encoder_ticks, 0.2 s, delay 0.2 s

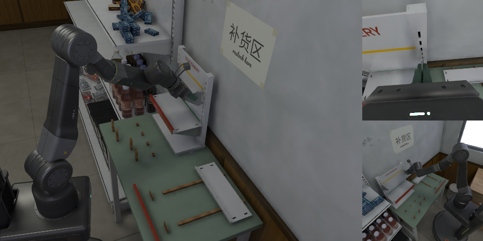R joints -36 29 93 -53 22 -113, 625 283 1122, 72 16 -68, 22 -98 0, 2. Torso joints 482. Base. Camera 305 -817 1884, 19 76 -62, 98 -20 6
1637,2378,3103,1450,2294,762,2,482,0,0,2048

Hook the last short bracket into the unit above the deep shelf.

1640,2381,3096,1465,2291,741,0,482,0,0,2048
